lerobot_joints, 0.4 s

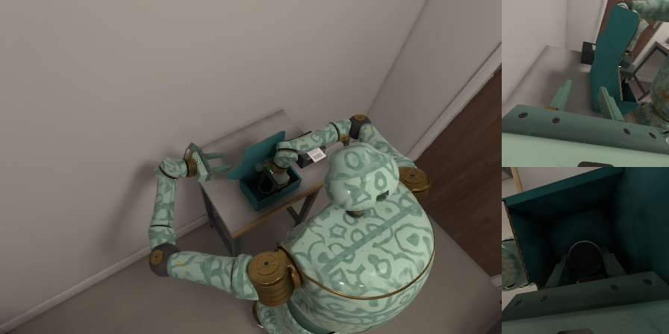R joints 86 25 -91 109 -127 80 -28, 435 7 21, 0 34 -94, 100 0 0, 55. L joints 73 47 -60 84 -68 79 -98, 551 131 154, -7 -93 -36, -100 8 0, 50. Torso joints 240. Base. Camera 2 383 1076, 44 -30 -85, -53 -85 3
{"right_j1.pos": 86.4, "right_j2.pos": 25.1, "right_j3.pos": -90.9, "right_j4.pos": 109.4, "right_j5.pos": -127.1, "right_j6.pos": 80.2, "right_j7.pos": -28.2, "right_grip.pos": 50, "left_j1.pos": 72.7, "left_j2.pos": 46.5, "left_j3.pos": -60.3, "left_j4.pos": 83.9, "left_j5.pos": -68.3, "left_j6.pos": 79.4, "left_j7.pos": -97.8, "left_grip.pos": 46, "t1.pos": 240.2, "forward.pos": 0.0, "left.pos": 0.0, "turn_left.pos": 0.0}

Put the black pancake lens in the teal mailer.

{"right_j1.pos": 86.4, "right_j2.pos": 25.1, "right_j3.pos": -90.9, "right_j4.pos": 109.4, "right_j5.pos": -127.1, "right_j6.pos": 80.2, "right_j7.pos": -28.2, "right_grip.pos": 64, "left_j1.pos": 72.7, "left_j2.pos": 46.5, "left_j3.pos": -60.3, "left_j4.pos": 83.9, "left_j5.pos": -68.3, "left_j6.pos": 79.4, "left_j7.pos": -97.8, "left_grip.pos": 46, "t1.pos": 240.2, "forward.pos": 0.0, "left.pos": 0.2, "turn_left.pos": 0.0}
